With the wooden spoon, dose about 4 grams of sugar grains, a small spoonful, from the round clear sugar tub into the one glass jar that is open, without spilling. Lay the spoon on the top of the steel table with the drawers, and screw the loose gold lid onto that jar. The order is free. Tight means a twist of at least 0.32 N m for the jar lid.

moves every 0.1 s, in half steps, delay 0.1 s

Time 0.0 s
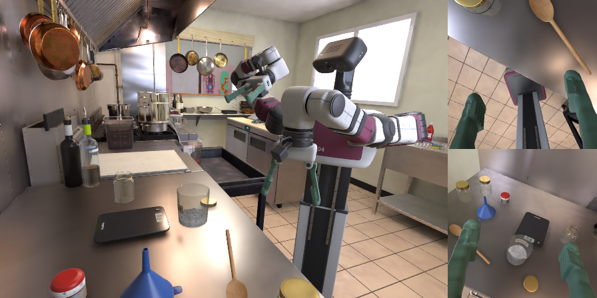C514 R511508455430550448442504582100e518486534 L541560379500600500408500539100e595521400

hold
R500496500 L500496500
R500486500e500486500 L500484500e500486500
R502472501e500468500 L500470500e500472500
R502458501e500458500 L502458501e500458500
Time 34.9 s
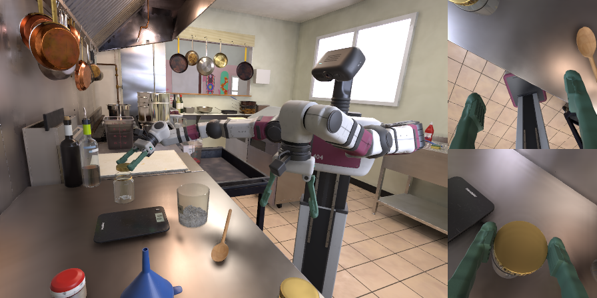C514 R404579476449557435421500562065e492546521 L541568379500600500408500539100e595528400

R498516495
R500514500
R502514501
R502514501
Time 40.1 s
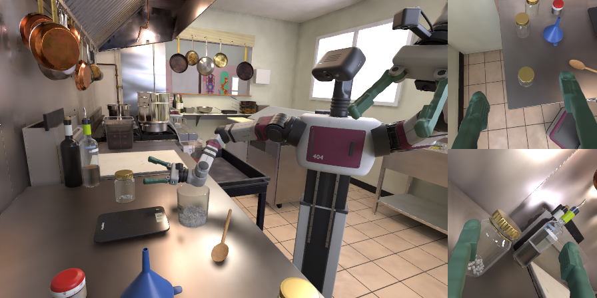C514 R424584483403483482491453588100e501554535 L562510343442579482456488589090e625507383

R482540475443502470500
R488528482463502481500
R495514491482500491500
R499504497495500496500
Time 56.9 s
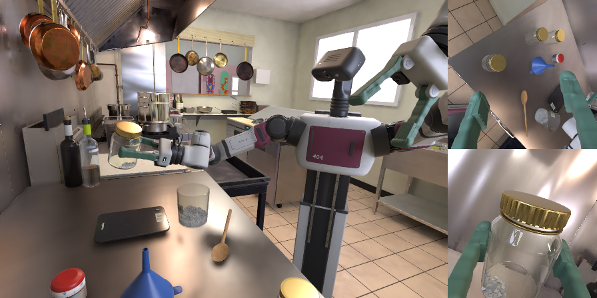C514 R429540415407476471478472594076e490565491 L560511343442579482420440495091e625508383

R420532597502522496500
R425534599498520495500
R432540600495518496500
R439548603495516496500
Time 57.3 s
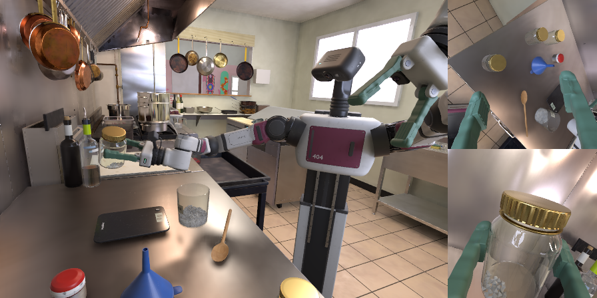C514 R411547435403479485492472596076e488558501 L560511343442579482420440495091e625508383

R449558600492510493500
R458568597489506491500
R474580591486502488500
R487592581483496484500
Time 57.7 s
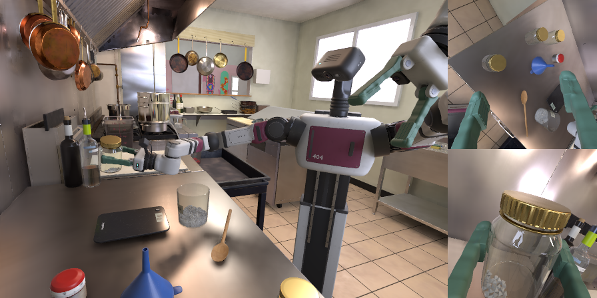C514 R400560457402483494498479598076e490556509 L560511343442579482420440495091e625508383

R500600569482492482500
R512604557482492480500
R518596542485492483500
R515582528488494487500
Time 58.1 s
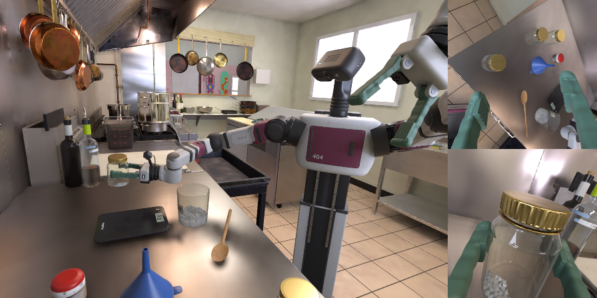C514 R399582473401495491491493599076e494559518 L560511343442579482420440495091e625508383

R509562515
R505540504
R503522499500500500500
R503510499
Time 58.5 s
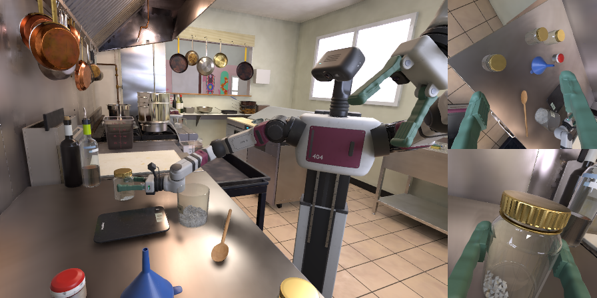C514 R401597477401500488488499599076e497567519 L560511343442579482420440495091e625508383

hold
R502498501
hold
hold
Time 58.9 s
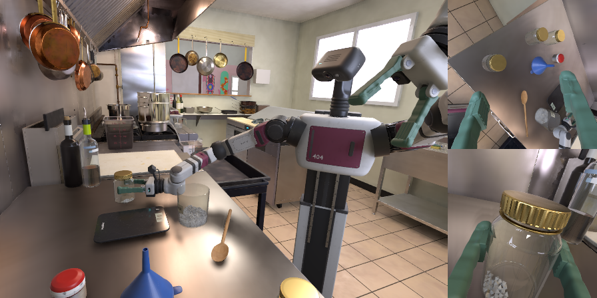C514 R401598476401500488488500599076e498568518 L560511343442579482420440495091e625508383

R500498500500500500524
hold
hold
hold
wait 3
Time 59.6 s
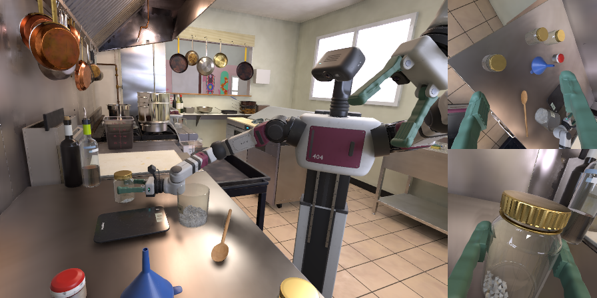C514 R401598476401500488488500599076e497568518 L560511343442579482420440495091e625508383

hold
hold
hold
hold
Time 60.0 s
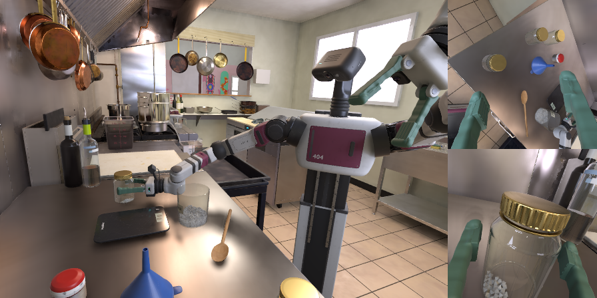C514 R401598476401500488488500599100e497568518 L560511343442579482420440495091e625508383

R508500501
R518500503
R531498504
R543496507
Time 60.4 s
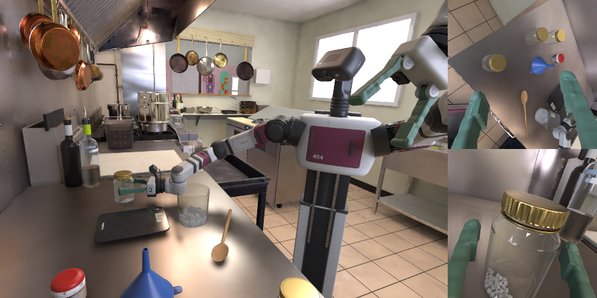C514 R403598477401500488488500599100e498568519 L560511343442579482420440495091e625508383

R551490508
R553482507
R553474507
R549470507
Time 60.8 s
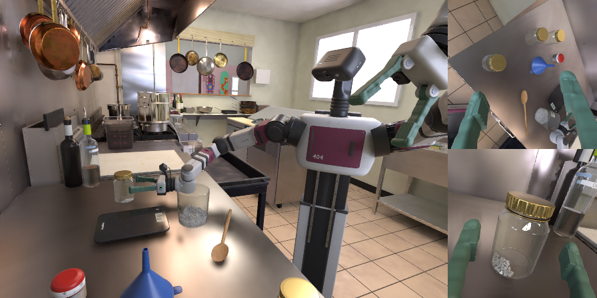C514 R414596478401500488488500599100e500563527 L560511343442579482420440495091e625508383

R536474506
R523482503
R510490502
hold
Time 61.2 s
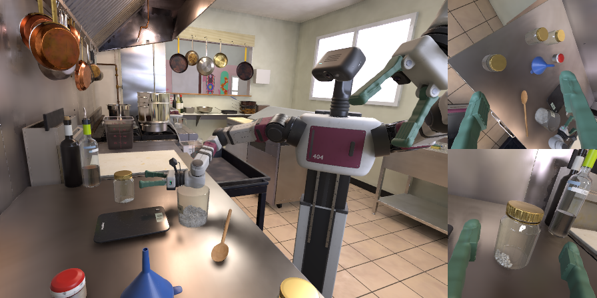C514 R422591479401500488488500599100e499555531 L561511343442579482420440495091e625508383

hold
hold
hold
hold
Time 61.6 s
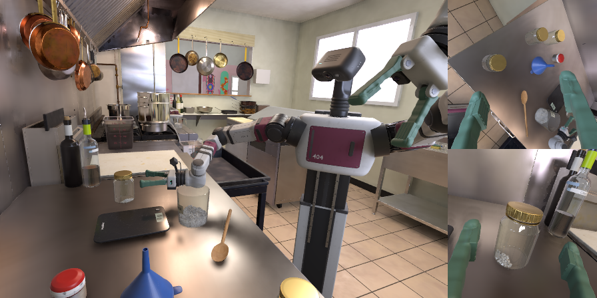C514 R422591479401500488488500599100e499554531 L560511343442579482420440495091e625508383

hold
hold
hold
hold
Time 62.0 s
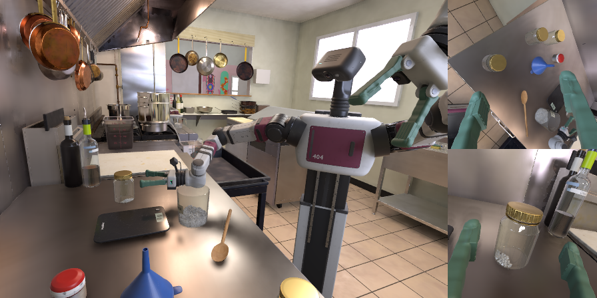C514 R422591479401500488488500599100e499554531 L560511343442579482420440495091e625508383

done
